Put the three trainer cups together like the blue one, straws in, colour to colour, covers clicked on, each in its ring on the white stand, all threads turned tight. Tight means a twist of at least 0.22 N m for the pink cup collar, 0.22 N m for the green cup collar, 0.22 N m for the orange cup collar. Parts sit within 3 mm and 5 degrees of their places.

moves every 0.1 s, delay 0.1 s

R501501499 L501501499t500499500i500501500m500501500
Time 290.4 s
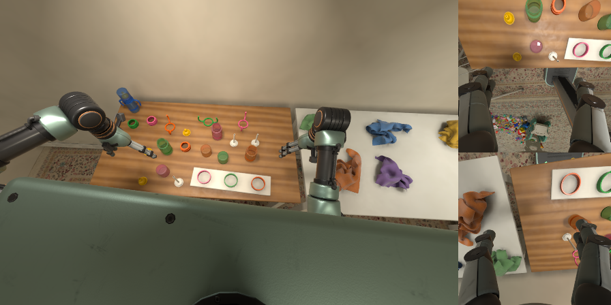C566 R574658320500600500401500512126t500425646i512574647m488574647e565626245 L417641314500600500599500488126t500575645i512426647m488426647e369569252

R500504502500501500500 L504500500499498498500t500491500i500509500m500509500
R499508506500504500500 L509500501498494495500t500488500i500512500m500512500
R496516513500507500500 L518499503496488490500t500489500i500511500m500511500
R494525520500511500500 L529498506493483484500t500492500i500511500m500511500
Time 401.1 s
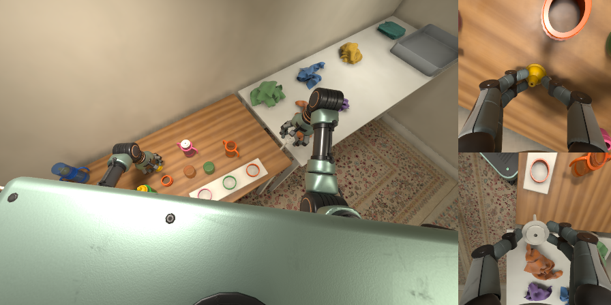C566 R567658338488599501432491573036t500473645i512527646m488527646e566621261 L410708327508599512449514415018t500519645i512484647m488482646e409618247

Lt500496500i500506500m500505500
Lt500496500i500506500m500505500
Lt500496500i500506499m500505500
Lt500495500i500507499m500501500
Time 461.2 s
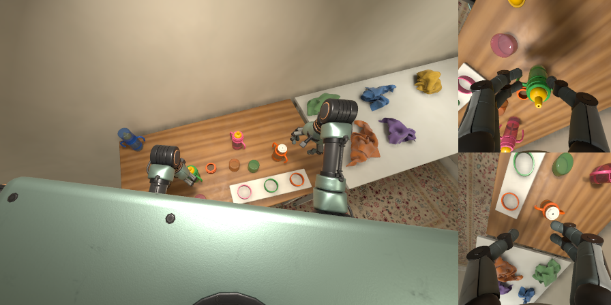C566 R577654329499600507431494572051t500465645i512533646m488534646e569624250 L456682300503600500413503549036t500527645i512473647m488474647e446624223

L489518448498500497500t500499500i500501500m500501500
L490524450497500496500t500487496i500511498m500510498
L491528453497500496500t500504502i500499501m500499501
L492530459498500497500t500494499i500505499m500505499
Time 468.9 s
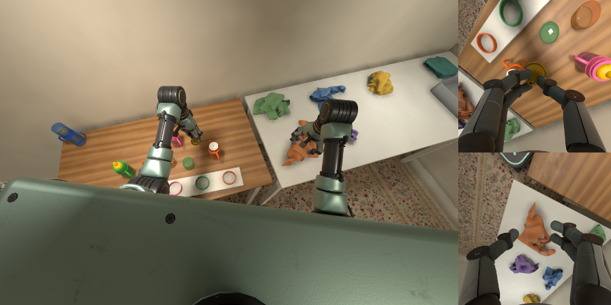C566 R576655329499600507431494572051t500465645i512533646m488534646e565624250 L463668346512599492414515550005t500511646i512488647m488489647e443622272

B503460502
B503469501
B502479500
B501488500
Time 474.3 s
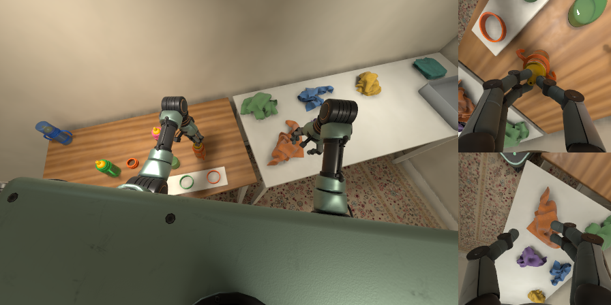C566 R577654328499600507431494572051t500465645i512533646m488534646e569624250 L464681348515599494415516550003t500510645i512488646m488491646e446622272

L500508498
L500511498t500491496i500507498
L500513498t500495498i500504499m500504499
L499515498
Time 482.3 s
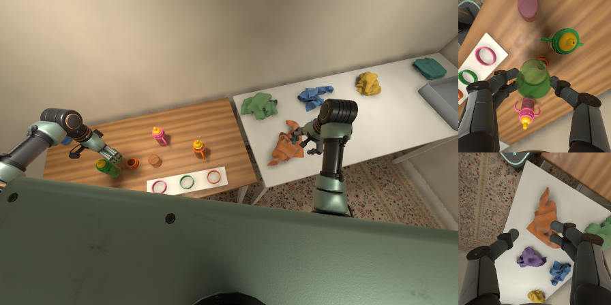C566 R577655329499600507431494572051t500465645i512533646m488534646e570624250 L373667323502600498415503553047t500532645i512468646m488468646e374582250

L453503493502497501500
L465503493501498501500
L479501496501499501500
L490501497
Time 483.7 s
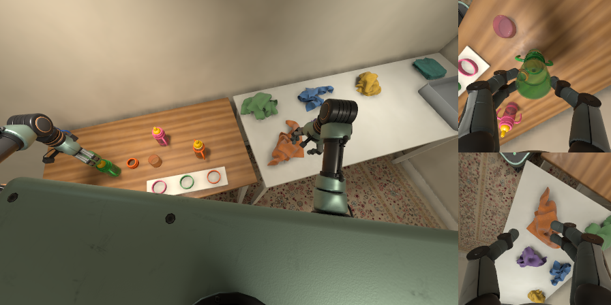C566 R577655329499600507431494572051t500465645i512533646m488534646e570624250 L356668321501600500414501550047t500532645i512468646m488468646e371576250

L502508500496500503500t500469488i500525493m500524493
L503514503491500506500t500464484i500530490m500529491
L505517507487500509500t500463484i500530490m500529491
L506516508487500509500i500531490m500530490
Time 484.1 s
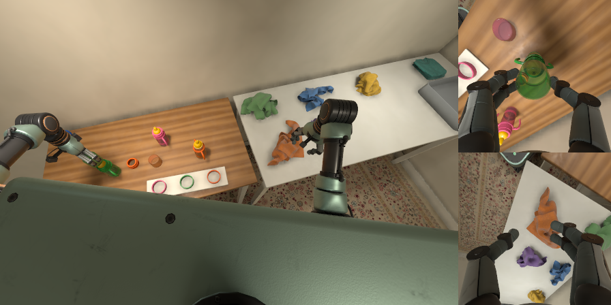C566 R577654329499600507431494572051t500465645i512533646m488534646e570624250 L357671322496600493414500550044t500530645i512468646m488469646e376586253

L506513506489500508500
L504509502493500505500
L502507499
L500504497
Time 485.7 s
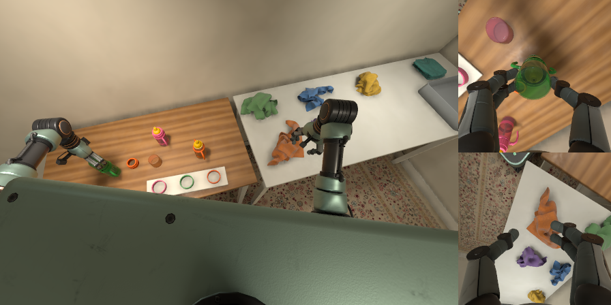C566 R577654329499600507431494572051t500465645i512533646m488534646e570624250 L357679321496600495414499550046t500531645i512467647m488468646e379591252

L500501498506500497500
L501501499
hold
hold
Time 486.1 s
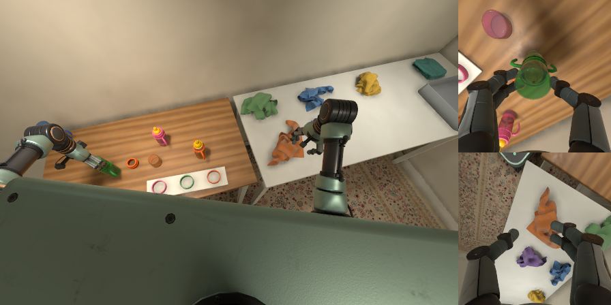C566 R577654329499600507431494572051t500465645i512533646m488534646e570624250 L356679321500600501414499550046t500531645i512467647m488468646e377589250

hold
L501501499
L501503499
L500505499
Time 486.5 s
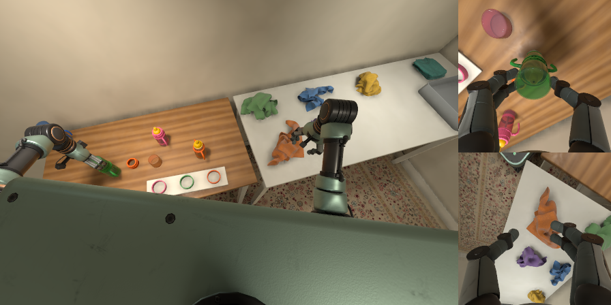C566 R577655329499600507431494572051t500465645i512533646m488534646e570624250 L356680320500600501414499550046t500531645i512467647m488468646e378589250

L500506499i500533489
L501507498500500499500
L501509498
L501511498
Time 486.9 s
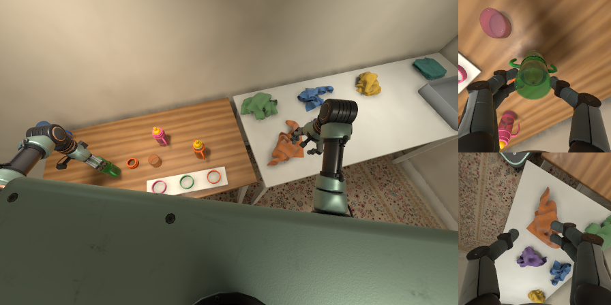C566 R577655329499600507431494572051t500465645i512533646m488534646e569624250 L356681321500600501414500551046t500531645i512468646m488468646e378591252

L501513498
L501515498t500462483i500531490
L501517498
L501519498
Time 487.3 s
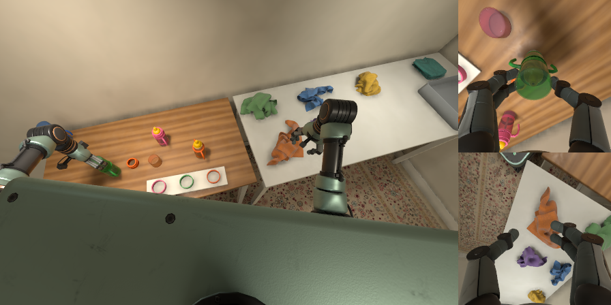C565 R577655329499600507431494572051t500465645i512533646m488534646e569624251 L355681322500600501414499551046t500531645i512468646m488468646e378592253

L498503501
hold
hold
hold
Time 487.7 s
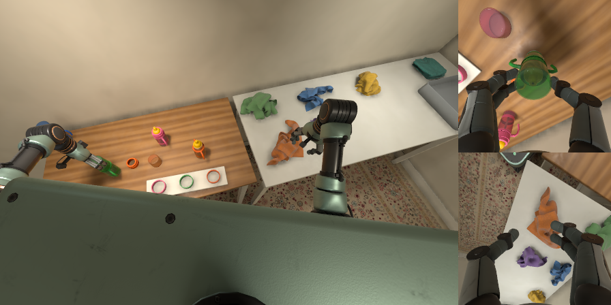C566 R577655329499600507431494572051t500465645i512533646m488534646e569624251 L355681322501600501414500550046t500531644i512467646m488468646e379591253

hold
hold
hold
L500501500t500464485i500530491m500530491
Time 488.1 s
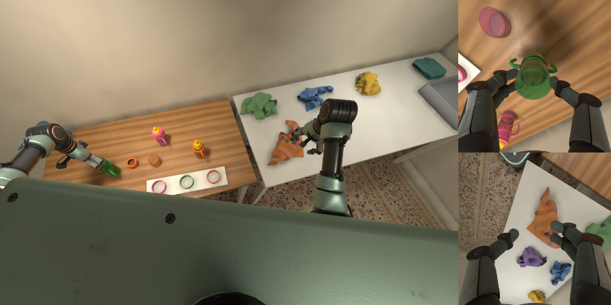C566 R577655329499600507431494572051t500465645i512533646m488534646e569624251 L355681322501600501414500550046t500531644i512468646m488468646e379591253

L502496500t500466486i500528492m500528492
L509488501499499500500t500467488i500527493m500526493
L518479500498498499500t500465486i500529492m500529492
L531472499496498499500t500463484i500531490m500531490
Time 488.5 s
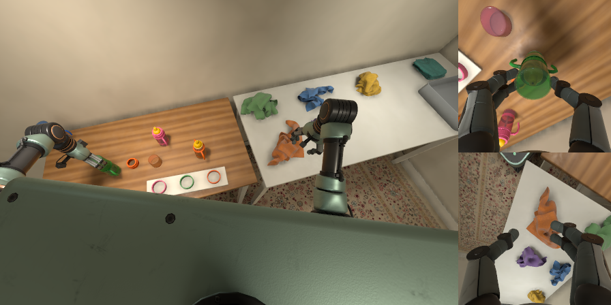C566 R577654329499600507431494572051t500465645i512533646m488534646e570624250 L359678322501600500413501549046t500531644i512467646m488468646e377587250

L542468496494497499500i500532490
L549467493492496500500
L553468489491495500500
L555473486494494501500
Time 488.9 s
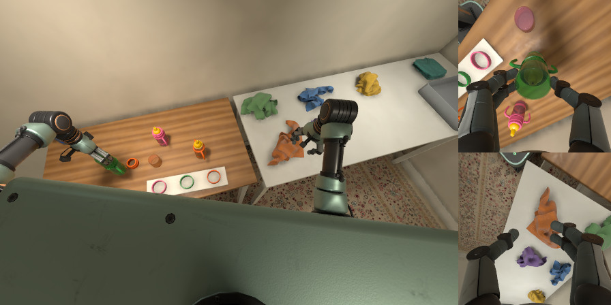C566 R577654329499600507431494572051t500465645i512533646m488534646e570624250 L373666321502600492411505546046t500531644i512467646m488468646e373581250

L556480483497493502500
L559487482501491501500
L561494483506489500500
L561503485510487499500
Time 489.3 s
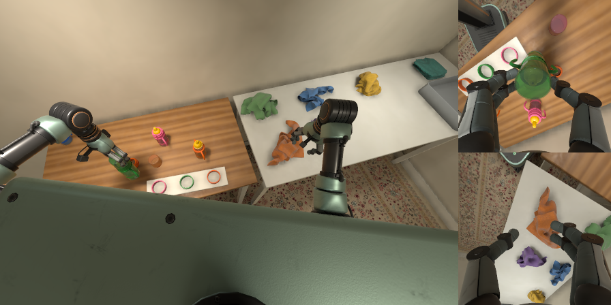C566 R577654329499600507431494572051t500465645i512533646m488534646e570624250 L397657314500599488407505536046t500531644i512467646m488468646e372578249

L558510487511486498500
L551516491511485498500
L546520493510485498500
L542521493508485498500
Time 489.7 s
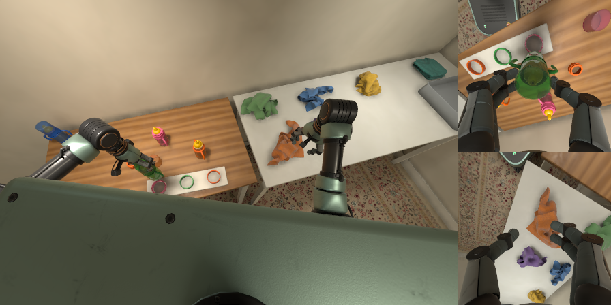C566 R577654329499600507431494572051t500465645i512533646m488534646e570624250 L423661310503600506401502514046t500531644i512467646m488468646e388602234

L538518493506485499500
L537516492505484500500
L537513491503483501500
L538510489501482501500
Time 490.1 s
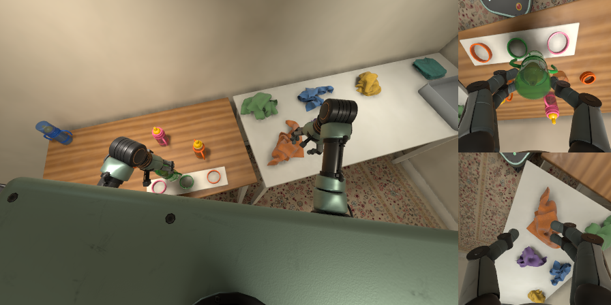C566 R577654329499600507431494572051t500465645i512533646m488534646e570624250 L439669307501599514400503491046t500531644i512467646m488468646e420619221

L533505490499484501500
L525502490498487501500
L514501494499492500500
L505501497
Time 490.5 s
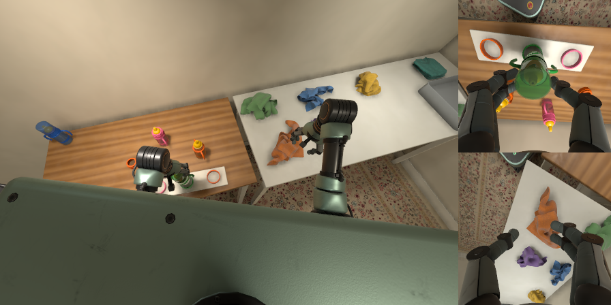C566 R577655329499600507431494572051t500465645i512533646m488534646e569624250 L450670304497599513404501472046t500531644i512467646m488468646e442622218

hold
hold
hold
hold
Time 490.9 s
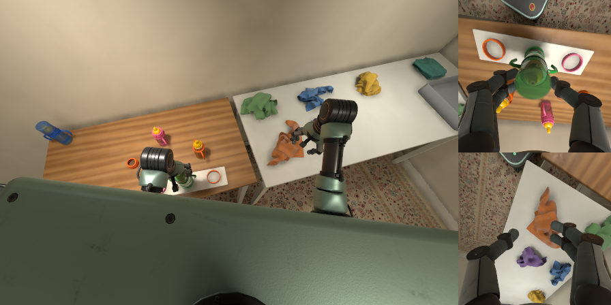C566 R577655329499600507431494572051t500465645i512533646m488534646e570624250 L452671303497599513405501469046t500531644i512467646m488468646e446622217

hold
L500501499
L499501499
hold
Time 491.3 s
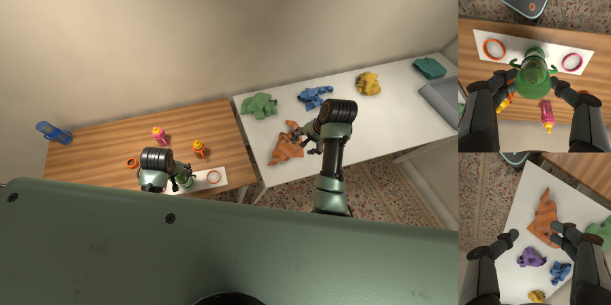C566 R577655329499600507431494572051t500465645i512533646m488534646e569624250 L452671303497599513405501469046t500531644i512467646m488468646e446622217

hold
R500501499
L500501499
L500503499
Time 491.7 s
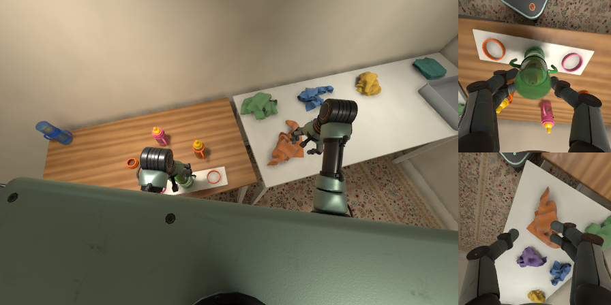C566 R577655329499600507431494572051t500465645i512533646m488534646e570624250 L452671303497599513405501469046t500531644i512467646m488468646e446622217

L499505499501499500500
L499506498501499499500
L499506498
L499506499
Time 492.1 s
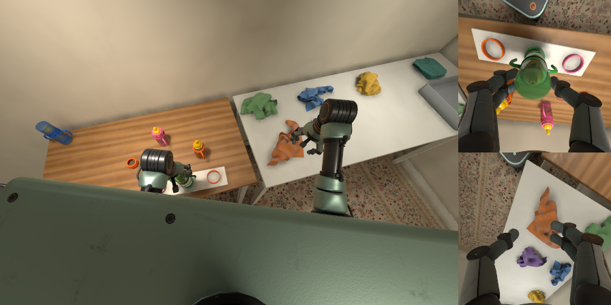C566 R577655329499600507431494572051t500465645i512533646m488534646e570624250 L451673303498599513405502468046t500531644i512467646m488468646e444622216

L500506499
L501504497
L501502495
L500501499498500499500
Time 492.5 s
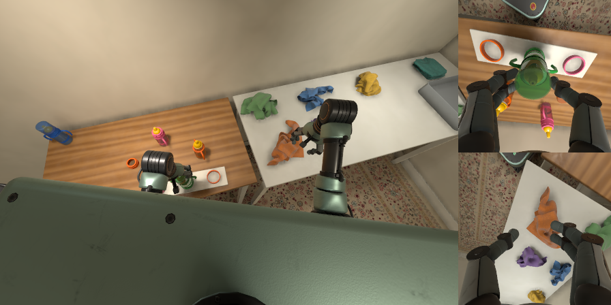C566 R577655329499600507431494572051t500465645i512533646m488534646e569624250 L451674302498599513405502469046t500531644i512467646m488468646e444622215

L499501503497500499500
L498502505496500499500
L498502505495500499500
L498502505495500499500
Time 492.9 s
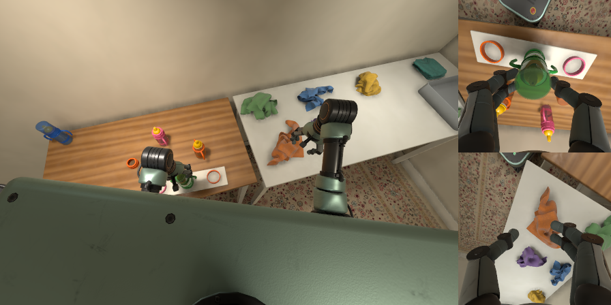C566 R577655329499600507431494572051t500465645i512533646m488534646e570624250 L451675304500600508405502468046t500531644i512467646m488468646e441623221

L499502505496500499500
L499503504497500500500
L499504503498500500500
L499505501
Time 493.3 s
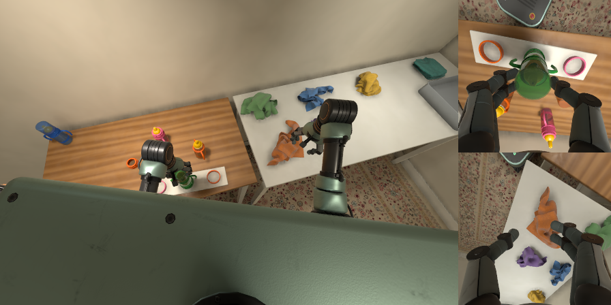C566 R577655329499600507431494572051t500465645i512533646m488534646e570624250 L451676306500600503405501468046t500531644i512467646m488468646e440625226

L499505501499500500500
L500506500
L500505500
L500503499
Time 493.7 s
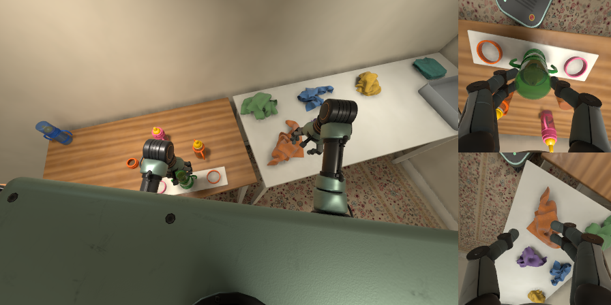C566 R577655329499600507431494572051t500465645i512533646m488534646e570624250 L450678307500600502405501468046t500531644i512467646m488468646e440625227

L500500499
hold
L500501499
hold
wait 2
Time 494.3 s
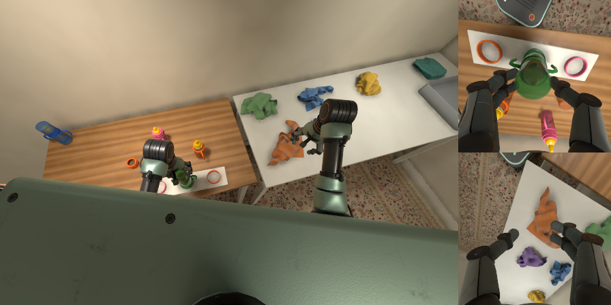C566 R577655329499600507431494572051t500465645i512533646m488534646e570624250 L451678307500600502405501468046t500531644i512467646m488468646e440625227

Lt500476493i500520495m500520495
L499501499500501500500t500496500i500504500m500504500
Lt500501500i500499500m500499500
L500501499500499500500t500502500i500497500m500497500
L500499499t500503500i500497500m500497500
L500495499t500506500i500494500m500494500
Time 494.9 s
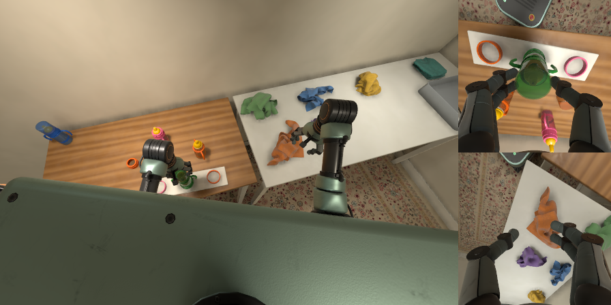C566 R577655329499600507431494572051t500465645i512533646m488534646e570624250 L451678306500600501405501468052t500534645i512465647m488465647e439625227

L500489499t500507500
L499484500t500505500i500497500
L498478501500501499500
L495475501500502499500t500502500i500499500
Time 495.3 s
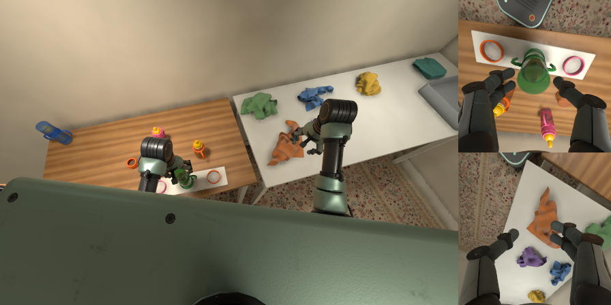C566 R577655329499600507431494572051t500465645i512533646m488534646e569624250 L450672307501600502405501468063t500540645i512460647m488460647e438625228

L486480499499503500500m500499500
L476488496496504502500
L463497492494503503500i500499500
L452505489492502505500
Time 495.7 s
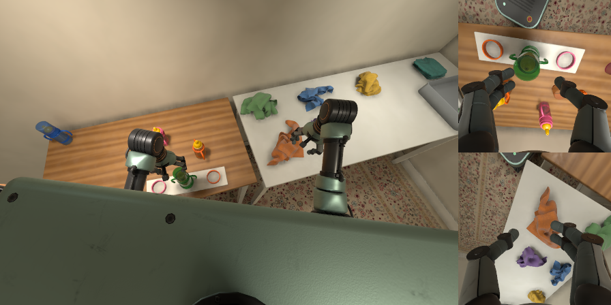C566 R577655329499600507431494572051t500465645i512533646m488534646e569624250 L443664306499600498404499473065t500542645i512460647m488459647e421622232

L446508487490501506500
L443506486489499506500
L442499487489497506500
L445495489490496506500
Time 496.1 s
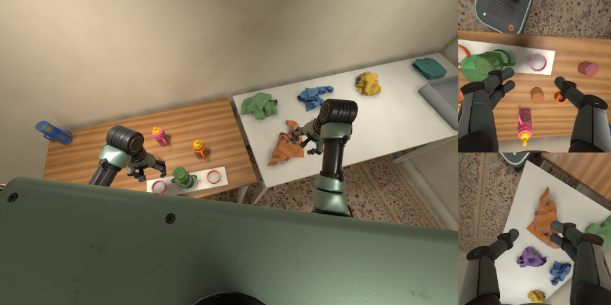C566 R577655329499600507431494572051t500465645i512533646m488534646e570624250 L420666300491598484404487474065t500542645i512459647m488459647e394608236

L447496491491495505500
L454501493494493503500
L461514494498492499500
L466527495502492496500
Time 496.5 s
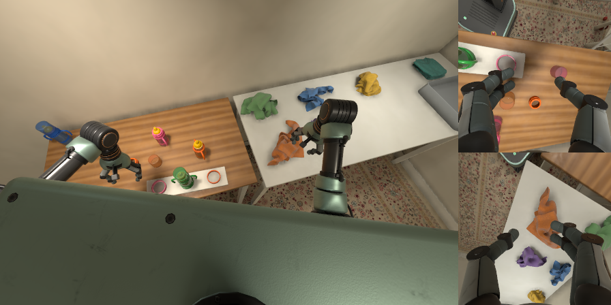C566 R577655329499600507431494572051t500465645i512533646m488534646e570624250 L398666297488595472408478467065t500542645i512459647m488459647e378590241

L470540495507491494500
L470547494510490493500
L465547492512490495500
L461542491513491498500
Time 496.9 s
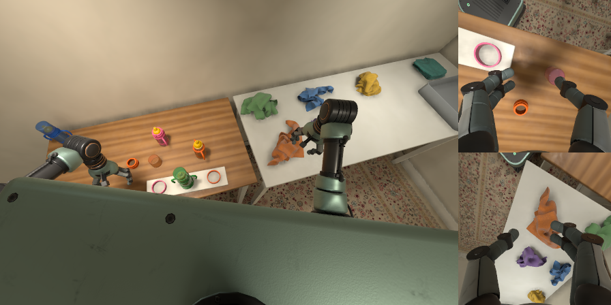C566 R577655329499600507431494572051t500465645i512533646m488534646e570624250 L385683295500598480412491453065t500542645i512459647m488459647e376587237

L461533490513492500500
L464527490511493501500
L474517493508496502500
L484510495505497502500
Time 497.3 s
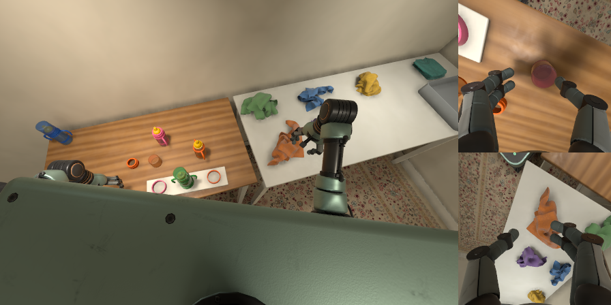C566 R577655329499600507431494572051t500465645i512533646m488534646e570624250 L369696291502600497418500443065t500542645i512459647m488459647e377586234

L492505497
L498502498501500501500
hold
hold
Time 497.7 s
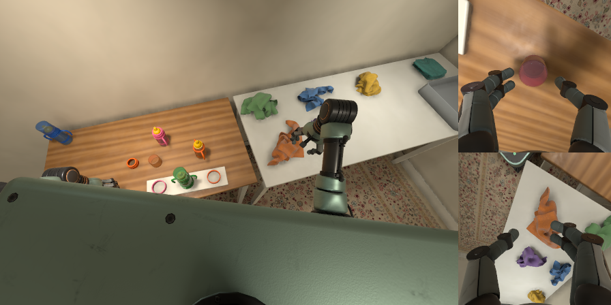C566 R577655329499600507431494572051t500465645i512533646m488534646e570624250 L365698290501600500419501441065t500542645i512459647m488459647e377586233

hold
hold
L501504500
L501508500
L501514500
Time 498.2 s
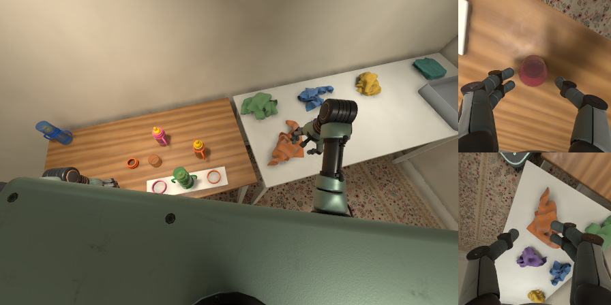C566 R577655329499600507431494572051t500465645i512533646m488534646e570624250 L365699291500600500419500442065t500542645i512459647m488459647e378588233

L502520500t500496501i500504500m500504500
L502519500t500488501i500512500m500512500
L501514499t500496500i500503500m500503500
L500507499500500501500t500498500i500502500m500502500
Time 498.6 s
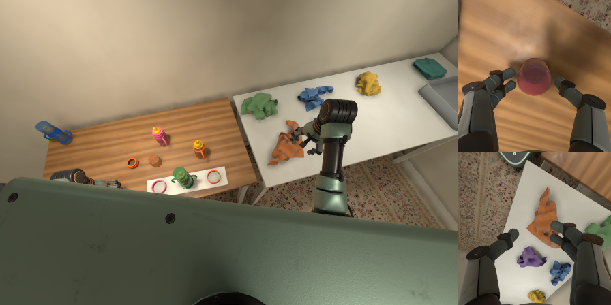C566 R577655329499600507431494572051t500465645i512533646m488534646e570624250 L366705291501600500419501442058t500538646i512463647m488463647e383595234

Lt500498500i500501500m500501500
Lt500492499i500506499m500506499
Lt500487498i500510499m500510499
Lt500486497i500511498m500511498
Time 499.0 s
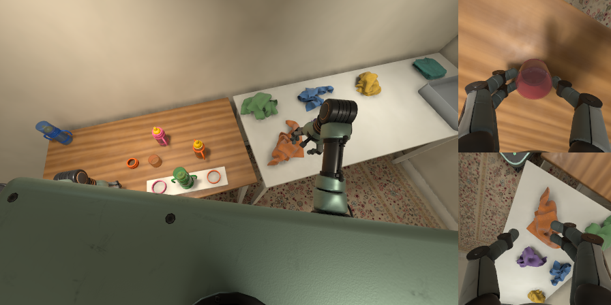C566 R577655329499600507431494572051t500465645i512533646m488534646e570624250 L366707291500600500419500442049t500533646i512466646m488467646e384597234

hold
Lt500486497i500511498m500511498
L501496500
L502491502i500511498
L506483508499500499500
